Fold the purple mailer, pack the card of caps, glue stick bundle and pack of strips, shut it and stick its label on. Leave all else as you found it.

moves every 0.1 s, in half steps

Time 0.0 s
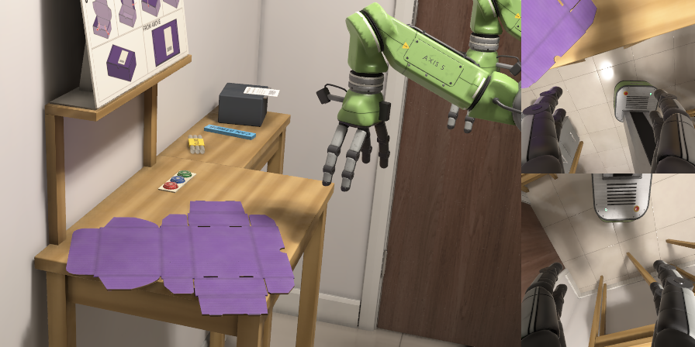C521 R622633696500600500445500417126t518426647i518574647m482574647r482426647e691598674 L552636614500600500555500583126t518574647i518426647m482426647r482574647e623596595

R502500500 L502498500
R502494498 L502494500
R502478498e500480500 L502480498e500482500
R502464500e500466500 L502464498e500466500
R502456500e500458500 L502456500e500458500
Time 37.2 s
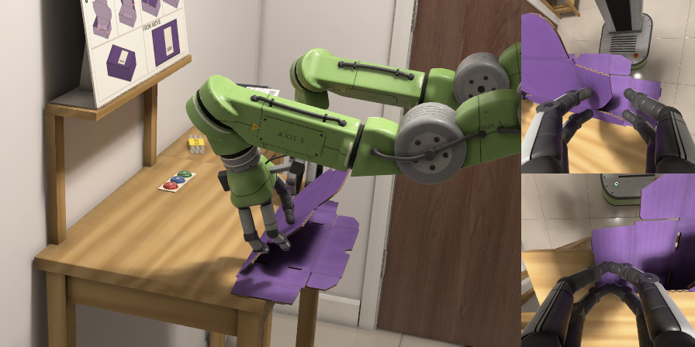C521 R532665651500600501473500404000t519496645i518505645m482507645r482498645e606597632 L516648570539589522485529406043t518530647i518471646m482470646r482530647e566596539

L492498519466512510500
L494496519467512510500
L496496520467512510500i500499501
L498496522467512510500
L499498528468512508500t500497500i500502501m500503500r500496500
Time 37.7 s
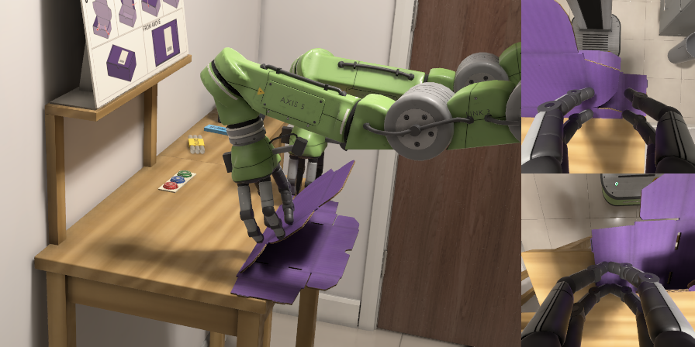C521 R532665651500600501473500404000t519496645i518505645m482507645r482498645e606597632 L515647574532594489473498404041t518530647i518472646m482470646r482530647e565591548

L502504553479508504500i500504500m500504500r500495499
L506512583491502502500t500490498i500513497m500515497r500484496
L510518598t500481494i500525490m500527491r500473490
L509518600502500500500t500472488i500535482m500537482r500463482
L508520597506498499500t500476489i500530484m500532484r500468484
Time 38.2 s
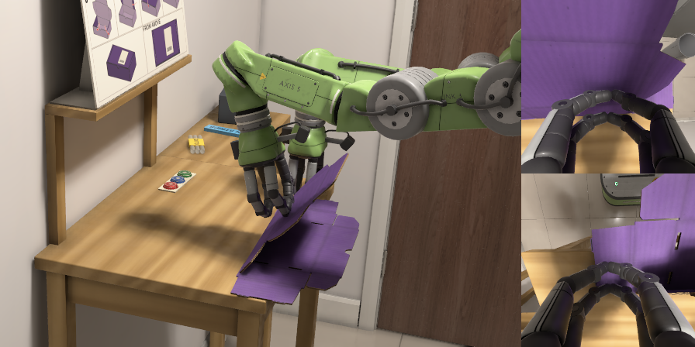C521 R532665651500600501473500404000t519496645i518505645m482507645r482498645e606597632 L517650596530593482471491405000t518509641i518499637m482494639r482505639e561588561

L506524597511496498500t500510506i500483509m500486507r500515508
L506526597515496497500i500480510m500485508
L503526588515496499500t500511505i500481508r500516506
L501518555510496500500t500506502
L500508522i500495501
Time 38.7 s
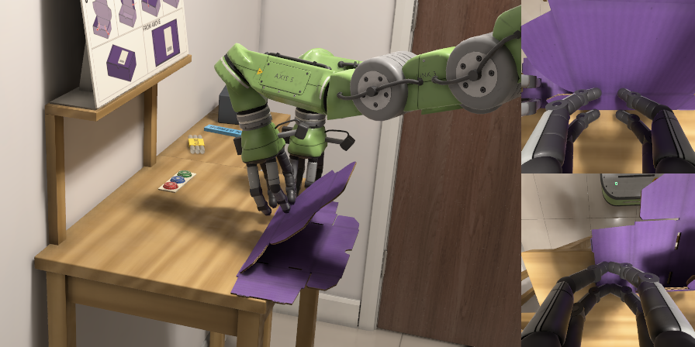C521 R532665651500600500473500404000t519496645i518505645m482507645r482498645e606597632 L518654616533594490473499404023t518521647i518482646m482480647r482520646e556585573

Rm500464476 Lt500501500r500501500
Lt500499499m500500499r500499500
L498506500t500498499i500497501
L500514500i500497501
L502526500t500499500
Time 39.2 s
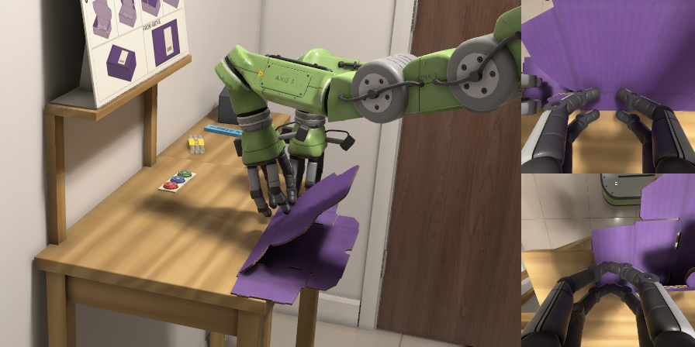C521 R532665651499600500473500404000t519496645i518505645m482507645r482498645e606597632 L519656616532594491474500404023t518520646i518481646m482480646r482520646e556586572

L502532500500498500500
L504534499i500498501
L509536496t500497500i500504500m500505499r500494499
L511538496t500494499i500509498m500510497r500489497
L513540494t500491498i500514496m500515495r500485495
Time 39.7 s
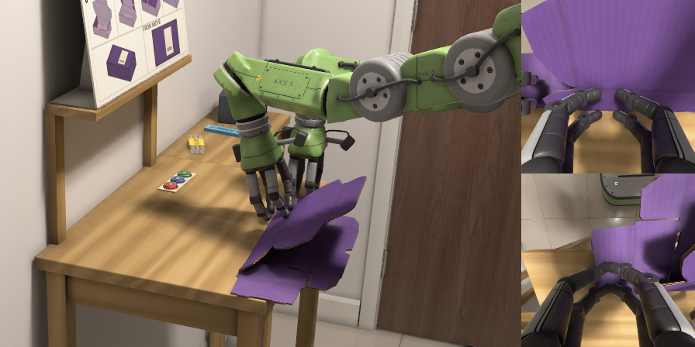C521 R532665651499600501473500404000t519496645i518505645m482507645r482498645e606597632 L518658616532594491474500403016t519517644i518485644m482486644r482513645e555586573

L515542495m500511496r500489496
Lt499495500i500505499m500504499r500497499
Lt499500502i500497502m500497502r500504502
L516534503t499509506i500486505m500487505r500513505
L516536503t499510506i500484505m500488504r500512504
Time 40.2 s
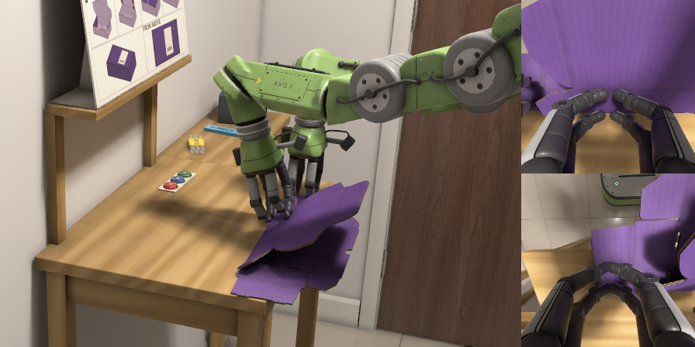C521 R532665651499600501473501404000t519496645i518505645m482507645r482498645e606597632 L518659615533594491473500404007t519514643i518491643m482486645r482514645e555586573

L516538503t499511506i500482505
Lt498511506i500483505
Lt498511506i500483505r500502500
L513538496t498511506i500483505
L515540497t497512506i500483505
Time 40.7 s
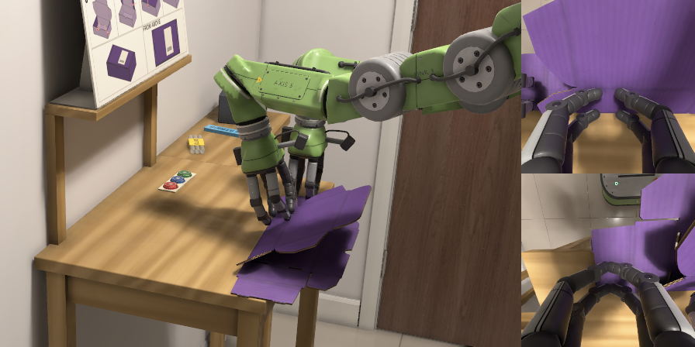C521 R532665651499600501473500404000t519496645i518505645m482507645r482498645e606597632 L519659616533594491474500403017t519516645i518483645m482480646r482520647e555586573

Lt497513506i500483505
Li500483505
Lt497513505
R507536495498500498500 Lt497514504
Lt497514504i500484504
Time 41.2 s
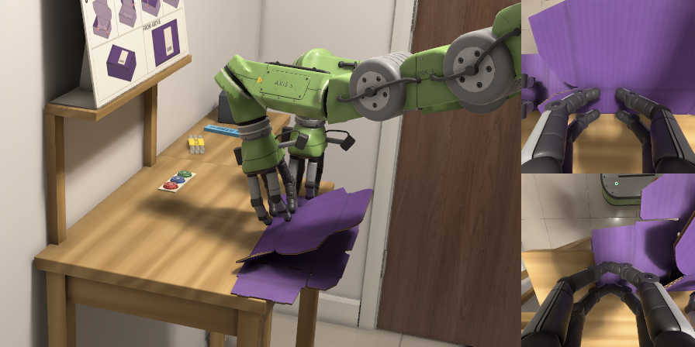C521 R532665651499600501473500404000t519496645i518505645m482507645r482498645e606597632 L519659616533594491474500403021t519518646i518481646m482480646r482520647e555586573

L511540494t497515504
L511540494
Li500483504
Lt496515504i500483505
hold
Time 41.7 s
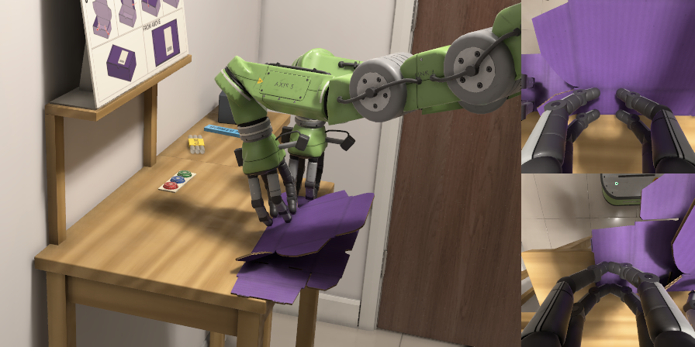C521 R532665651499600501473500404000t519496645i518505645m482507645r482498645e606597632 L519660616533594491475500403022t518519646i518481646m482480646r482520647e555586573

Li500483505
L509538494
L509540494i500482505
L509540494t498513503
L509540494t499512503
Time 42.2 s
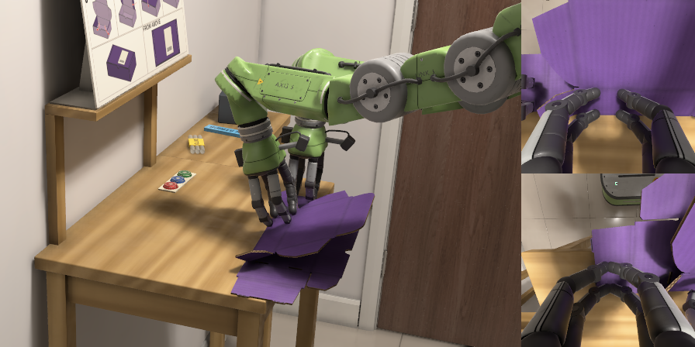C521 R532665651499600501473500404000t519496645i518505645m482507645r482498645e606597632 L519660616533594491475500403023t517520647i518481646m482480646r482520647e555586573

L509540494
L510540492i500481504
Lt499511503
Li500480504
L509540494t500511504i500480505
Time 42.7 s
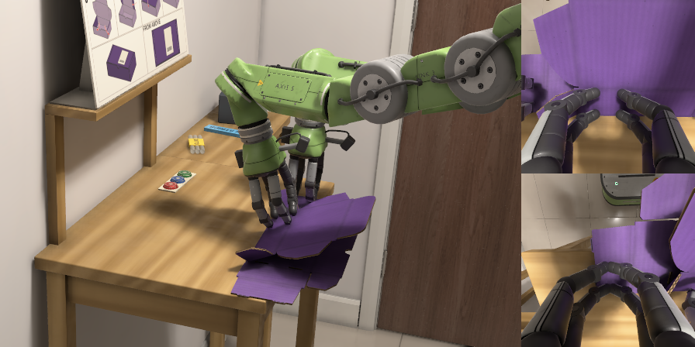C521 R532665651499600501473500404000t519496645i518505645m482507645r482498645e606597632 L520661616533594492474501403023t518520646i518480646m482480646r482520647e555587573

Lt500510504
hold
Lt499510503
Lt499510503
hold
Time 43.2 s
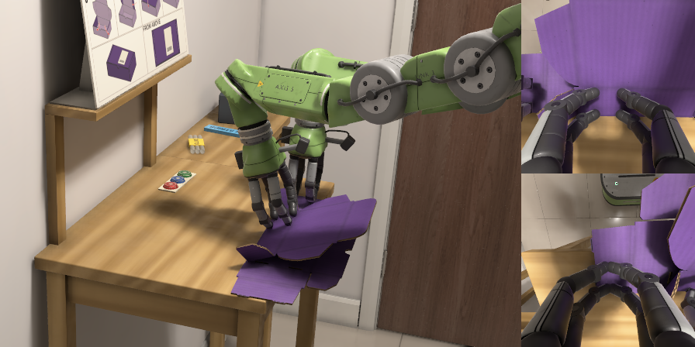C521 R532665651499600501473500404000t519496645i518505645m482507645r482498645e606597632 L520661616533594492474501403024t518520647i518480647m482480646r482520647e555587573

L496502501500500500500t499509503
L489494492500500502500
L486492479t500499500i500493502m500501500r500498500
L478492455t501490497i500513497m500504499r500495499
L467494439502498500500t501478492i500536488m500519493r500481493
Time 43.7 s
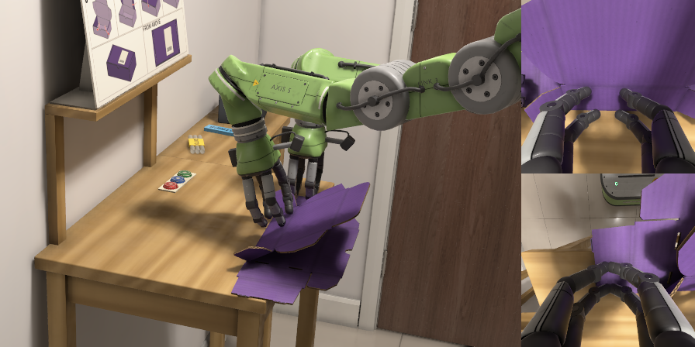C521 R532665651499600500473500404000t519496645i518505645m482507645r482498645e606598632 L516658609533594492475501403032t518521647i518472649m482482646r482517646e555588569

L463496430504498499500t501472487i500547479m500531484r500469484
L461498429507498497500t500475488i500539479m500531483r500469483
L468500447511496496500t500482491i500526484m500526484r500474484
L476500469515494497500i500524486m500525485r500475485
L481498480517492495500t500506505i500493506m500493506r500506506
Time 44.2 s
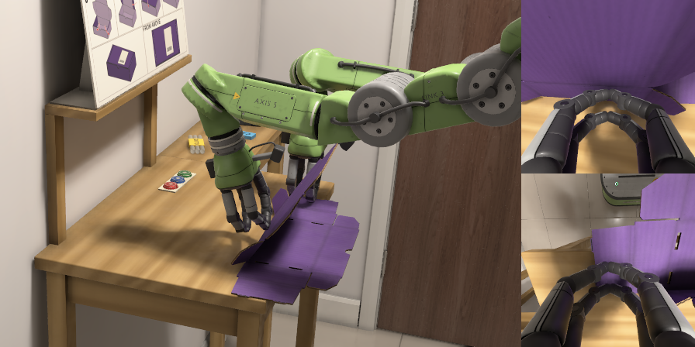C521 R532665651500600501473500404000t519496645i518505645m482507645r482498645e606597632 L508657596535593504479512403000t519506642i518496642m482495641r482505642e553590559

L483498484519492496500t500504504i500495505m500495505r500505505
L481500482525494499500t500503503i500497504m500497504r500503504
L480500480529492506500t500498502i500501502m500501502r500498502
L480500478533490508500t500497501i500503501m500503501r500496501
L480498478535492509500t500496501i500504500m500505500r500495500
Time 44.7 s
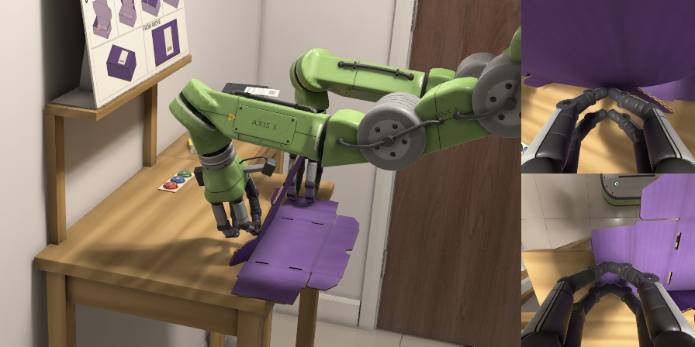C521 R532665651500600501473500404000t519496645i518505645m482507645r482498645e606597632 L503656591531590531485537408000t518507647i518493647m482492647r482507647e555595548

L477502483533494508500t500492497i500512495m500512495r500488495
L478508490529496506500t500493497i500510496m500510496r500490496
L479510494527496505500t500496498i500507497m500506497r500493497
L477508493527496505500t500496498i500507497
L477508493526496505500m500506497
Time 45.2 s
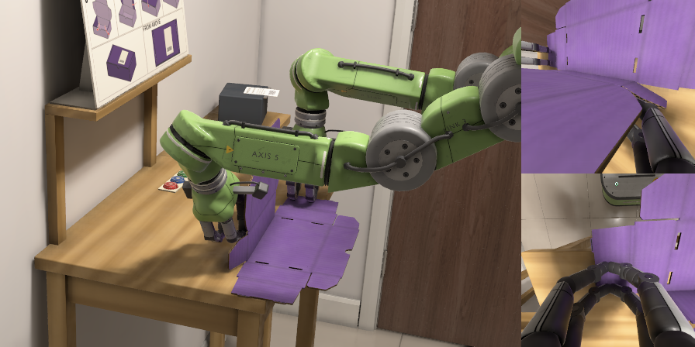C521 R532665651500600501473500404000t519496645i518505645m482507645r482498645e606597632 L497657588524580555486559421000t518506647i518494647m482493647r482505647e557600540

L475508491526496505500t500496498r500494497
L466506475521496506500i500506497
L454506452515498507500t500497498
L447504439509500508500
L447504437507500507500m500505498
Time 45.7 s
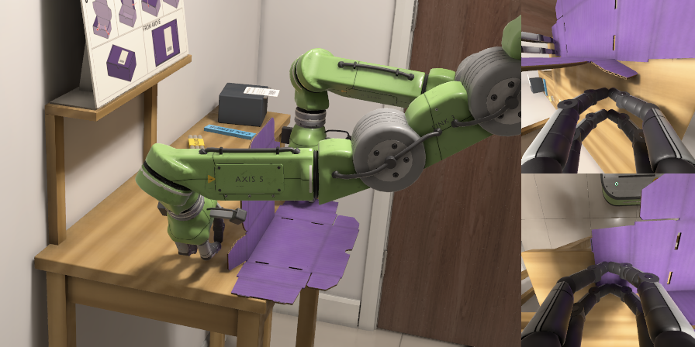C521 R532665651500600501473501404000t519496645i518505645m482507645r482498645e606597632 L486658577519571567483570431000t518506646i518494647m482493647r482506647e550597533

L465502459505500505500r500495497
L487502485i500505498
L498502502
Lr500495498
Lt500497498
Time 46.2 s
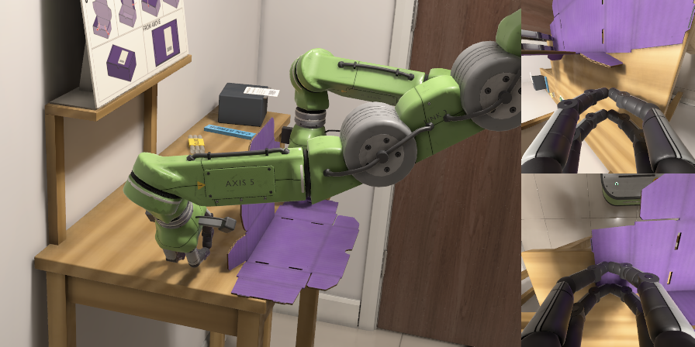C521 R532665651500600501473501404000t519496645i518505645m482507645r482498645e606597632 L483658573518570569482571432000t518506646i518494647m482493647r482506646e546595531

hold
R507528495t499523486i500466477m500466478r500533476 L504500489498502502500t500498499i500504498m500504498r500496498
R507510495t499514492i500478487m500477487r500521487 L520496451494508509500t500503500i500498499m500498499r500502499
R507492493500500502500t499500499i500497498m500495498r500501498 L539494424489516514500t500505500i500495500m500495500r500505500
R507472485501500506500t500493501i500507501m500505501r500491501 L565494427485528515500t500512500i500487500m500488500r500513500
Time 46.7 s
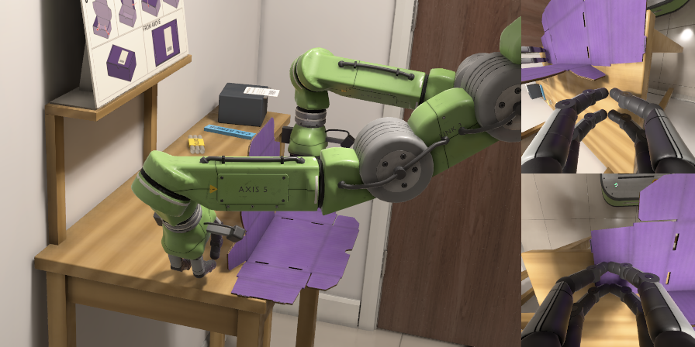C521 R532664650499600500473500404000t518494645i518506645m482507646r482496646e608597632 L488657562518576563471565430003t518510646i518491646m482491646r482509646e553599528

R505458476502498511500t500493501m500505501r500491501 L586496443479536516500t500515501i500483501m500484501r500517501
R504464468503498515500 L597498462477542516500t500518500i500481500m500481500r500519500e571532512
R501474464503498515500t500503501i500497501m500497501r500503501 L594500480475544515500t500516500i500482500m500482500r500518500e568530517
R494486460500498512500t500504500i500496500r500504500 L582504498477546516500i500488500m500488500r500512500
R488494459498498508500t500505500i500496500m500495500r500505500 L569506511480548519500
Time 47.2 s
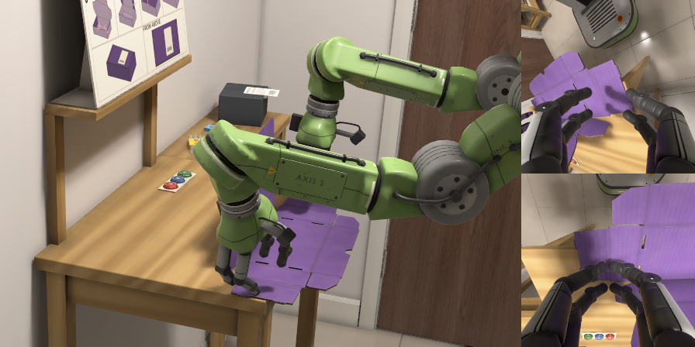C521 R532656641487599502475499403000t518492646i518508646m482508647r482492647e615597628 L512657555523590537436542436049t518533647i518468646m482468647r482533647e572607530

R486498457497498506500i500497500 L559506524484548519500r500502500
R486498455t500506498i500492497m500491496r500509496 L553504531486548520500t500499500i500499500m500499500
R488498455497500504500t500515492i500478488m500478488r500522488 L548504536488548522500t500499500i500501500m500501500
R488498455497500506500t500520489i500471482m500471482r500530482 L545502539491548525500
R488500455495500503500t500513494i500481490m500480490r500520490 L545500541493546525500
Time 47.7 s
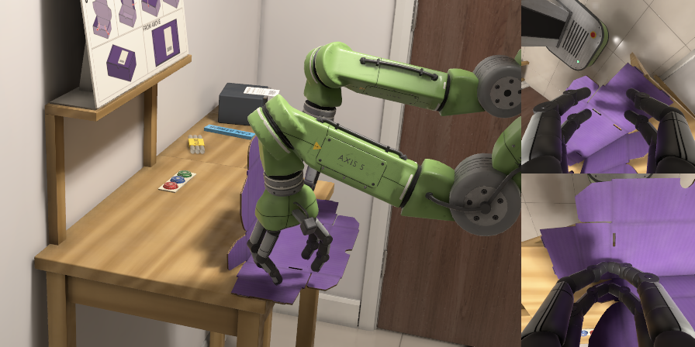C521 R528656629484599500476496403000t518495646i518505646m482505646r482495646e615597627 L524658564514598517407518468050t518533647i518467647m482467647r482533647e588612534

R486502457495498503500t500505497i500492496m500491496r500509496 L547500544493544525500
R486506457495498503500t500500499i500498499m500498499r500502499 L548500544494542529500
R486508457i500498499 L552496545498540532500
R488512459495500503500t500501499i500498499 L559492544501538535500
R490520466m500497498r500503498 L563490545503536537500
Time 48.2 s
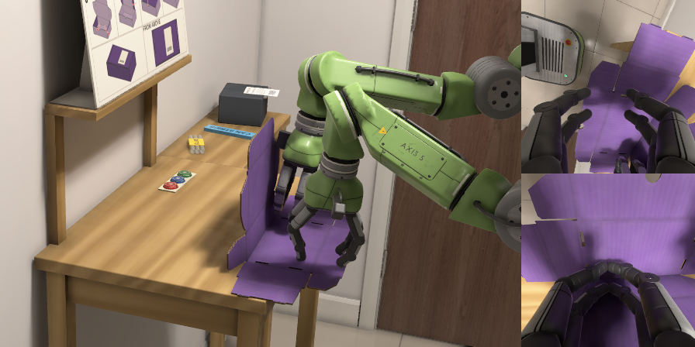C521 R523658617482598496476492403000t518493646i518506646m482507646r482494646e612597625 L537657576489599512401488505049t518533647i518467647m482467647r482533647e605617530

R496534479 L565488545505534540500
R498534489 L554488537506530534500
R500520498 L529492518505516517500i500499500
L507498505503504505500
hold
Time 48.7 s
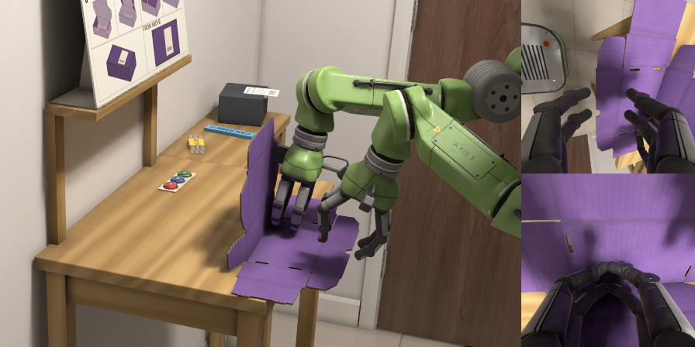C521 R523663615482598496477492403000t518493646i518506646m482507646r482494646e611599624 L545655582472594518407469521050t518533647i518467647m482467647r482533647e616617519

R502500500
hold
hold
R504500499 L505498497
L507496497
hold
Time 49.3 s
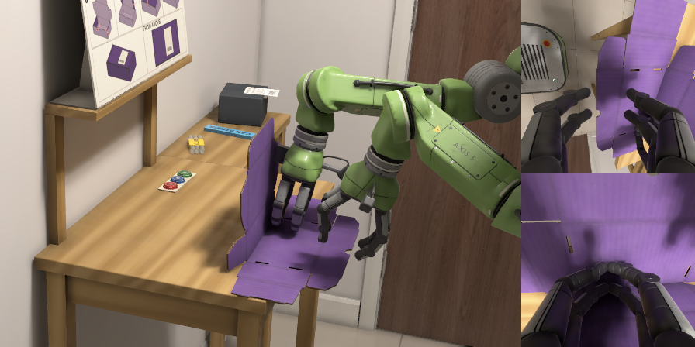C521 R523663615481598496477492403000t518493646i518506646m482507646r482494646e611599624 L546655582472594518407469520050t518533647i518467647m482467647r482533647e617616519

R502500498i500497499
hold
L502500498
R502504500 L506516501501500504500
R502514500 L513554507503504517500
R502524498t500509496i500486493m500486493r500513493 L504572513504506523500
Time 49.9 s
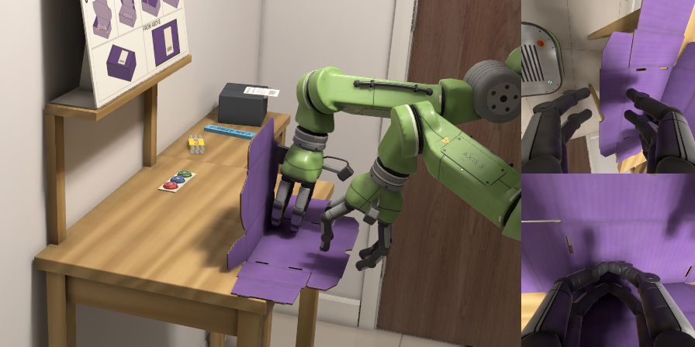C521 R523664615481598496477492403000t519494645i518507646m482507646r482494646e611599624 L547662583466592519410462522050t518533647i518467647m482467647r482533647e619616516

R504532499t500518490i500473483m500473483r500527483 L465550522502506519500
R504540499t500525486i500465475m500465475r500535475 L442516525502502511500
L460484517
Ri500466477 L482464507
R504538499m500466476r500534476 L485454503501500496500i500501500
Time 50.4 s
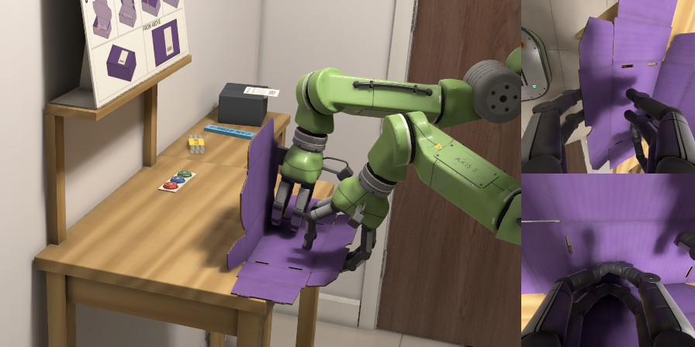C521 R523664615482598496477491403000t519496643i518506644m482505645r482496644e610599624 L539662587460590521413456523051t518533647i518465647m482463647r482533647e616617518

Rm500465476 L476456506500500492500
Rt500494503i500503502m500503502r500497502 L466460510498500489500m500505499
Rt500498503i500499502m500499502r500500502 L459468512498500491500m500506499
L457476512i500505499m500508498
Rt500497504i500500503 L457482512500500500500i500506499m500509498
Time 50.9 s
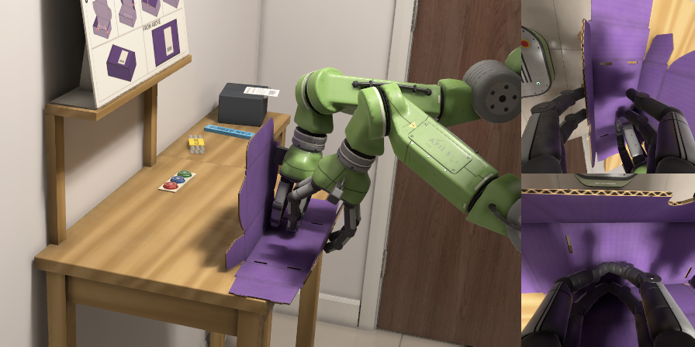C521 R523664615482598496477491403000t519496643i518506644m482507647r482493647e610599624 L532654588466592520411462523054t518533647i518463647m482463647r482533647e609618527

Rt500498503 L459490512502500509500i500507499m500509498
Rt500499503i500499502 L463496513505500515500i500508499m500509499
L469502510505500515500i500509499m500509499
L474506507505498515500m500508499
Rt500500502 L478510506505498517500i500510499
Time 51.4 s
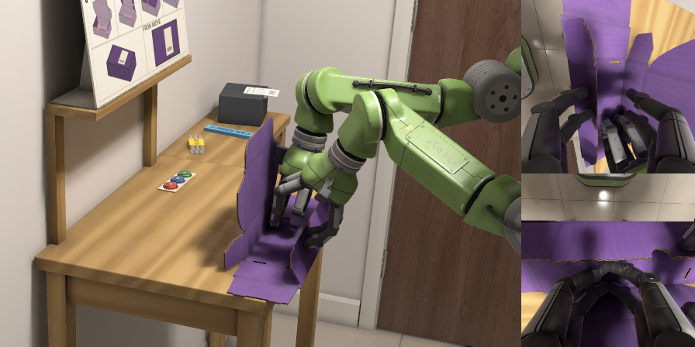C521 R523664615481598496477491403000t519497644i518507645m482507648r482493647e610599624 L525654590455586522416450521054t518533647i518463647m482470646r482533647e608618528

L483508505504500513500i500511498
Ri500498501 L491504502500502500500i500512498m500498501
Rt500504498i500489495m500484492r500516492 L498500500496500487500m500495501
Rt500514492i500475486m500470482r500529482 L502498498496500481500i500509499
Rt500521487i500465477m500461472r500538472 L504498499496500479500m500496501
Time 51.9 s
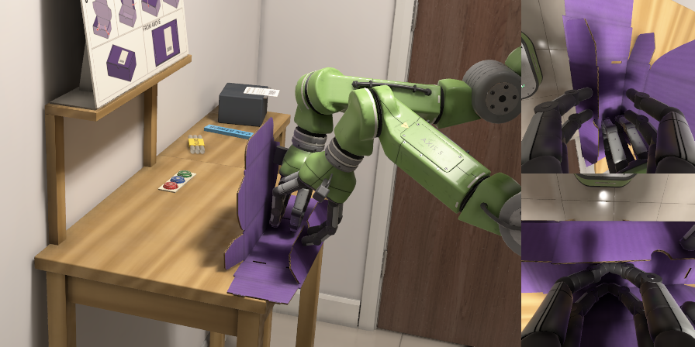C521 R523664615482598496477491403000t519497643i518507644m482505647r482495646e610599624 L525653590461590521413456522046t518533647i518470646m482469646r482533647e607618529

Rm500462472 L506502499495500475500i500505500
Ri500466478 L506504499493500472500i500504500m500499500
L507506497491500472500i500501501
L504506499492502476500i500500501
L502504498497502485500i500498501
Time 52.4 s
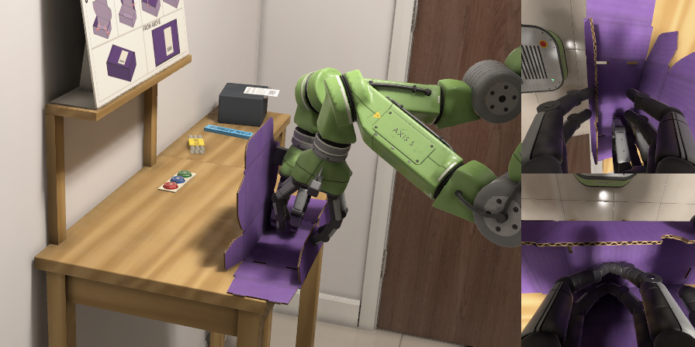C521 R522664615482598495477491403000t519497643i518507644m482504646r482495646e610599624 L528654590481597516406478525045t518533647i518472646m482467646r482533647e599617535

Rt500493504i500504503m500499500r500501500 L498502500i500498500
Rt500497504i500500503 Li500498500
Rm500499500 Li500498500
Ri500500503
Rt500498503i500499502 Li500499500
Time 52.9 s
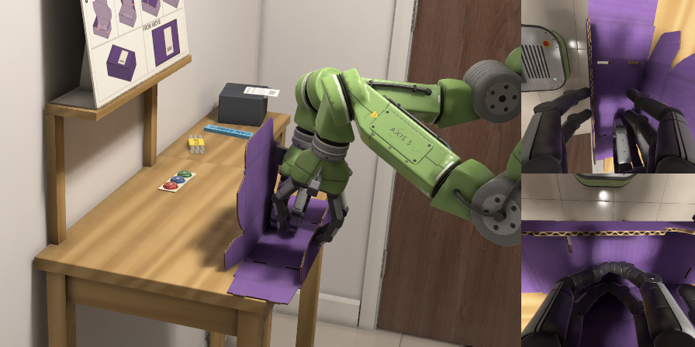C521 R523664615481598495477491403000t519497644i518507645m482506648r482493647e610599624 L529654589482597516405479525049t518533647i518467647m482467646r482533647e598617536

Rt500499503 L496508501498500491500
L494516501494500478500
L492520500490502467500e446492534
L490522500489502463500
L490526500488502465500
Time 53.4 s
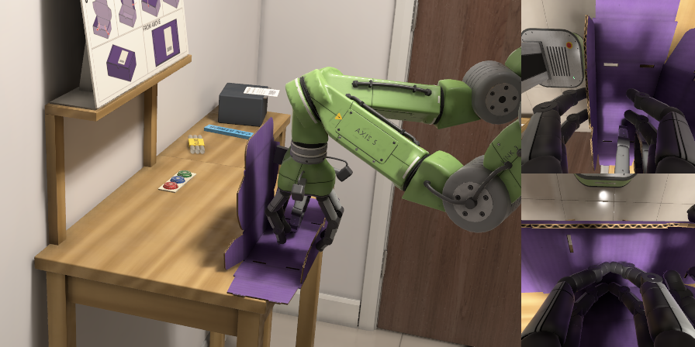C521 R523664615482598495477491403000t519498644i518508645m482506648r482493647e610599624 L529658589506599509404503526050t518533647i518466647m482466646r482533647e588615542

Rt500497502i500501501m500496498 L494532499486502469500
Rt500506497i500486494m500481490r500518491 L498532498486502477500
Rt500515491i500473485m500468479r500531480 L498522500i500501500m500502500
Rt500521487i500465478m500461471r500538472 L498516500498500498500
Rm500462472 L500522498i500502500
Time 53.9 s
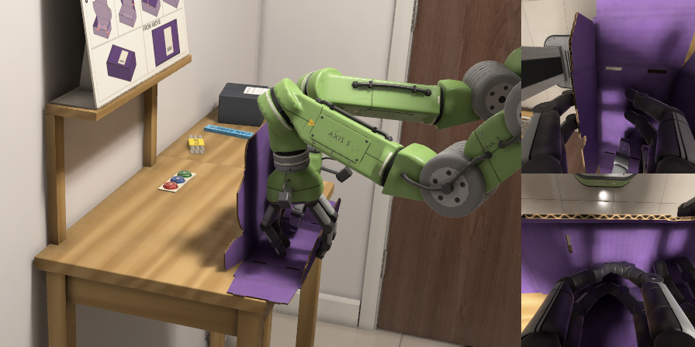C521 R523664615481598495477491403000t518499643i518508644m482504646r482495646e610599624 L528663589518598502405517526049t519531645i518465647m482465647r482533647e580612546

Ri500466479 L500524498t500502501i500503500m500504500
Lt500504502
Li500504500m500505500
Lt500506503
Lm500506500
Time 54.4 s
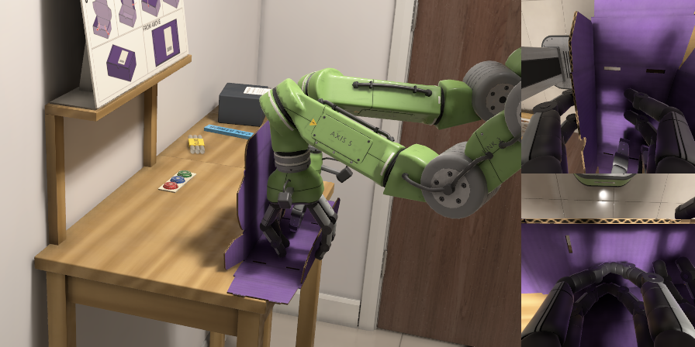C521 R523664615481598495477491403000t518499643i518508644m482504646r482495646e610599624 L528663589516599502405515526048t519530645i518465647m482465647r482533646e581612546

Lt499507503i500505499m500506499
Lt499508503
L503524496t499509503m500506499
hold
Lt500510503
Lt500511503i500504500m500506499
hold
